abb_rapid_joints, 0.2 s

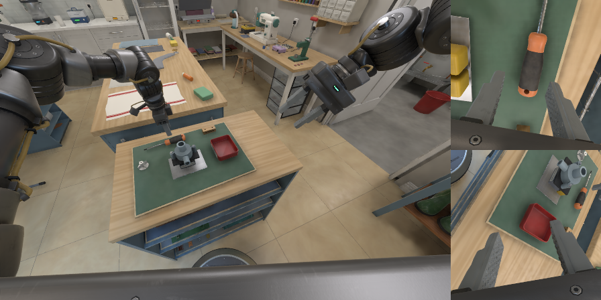R joints 138 51 -120 120 -41 37 16, 448 -193 320, 3 60 -80, 32 75 58, 52. L joints 108 17 -128 69 -62 29 70, 648 233 110, 1 -6 -100, 96 29 0, 46. Torso joints 736. Base. Head -2 50. Camera 127 -4 568, 65 -3 -76, -4 -100 0
T_ROB_R: MoveAbsJ [138.1,51.4,-120.3,120.4,-40.6,37.4,16.4], vmax, fine, tool0;
T_ROB_R: g_MoveTo 52.5;
T_ROB_L: MoveAbsJ [108.1,17.1,-127.7,68.6,-62.2,28.8,69.9], vmax, fine, tool0;
T_ROB_L: g_MoveTo 46.0;
Set_torso [735.9];
Set_base [0.0,0.0,0.0];
Set_head [-2.3,49.8];

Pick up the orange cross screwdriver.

T_ROB_R: MoveAbsJ [137.3,51.6,-120.9,121.8,-35.3,36.8,3.6], vmax, fine, tool0;
T_ROB_L: MoveAbsJ [104.8,17.6,-125.4,67.6,-62.8,25.8,68.7], vmax, fine, tool0;
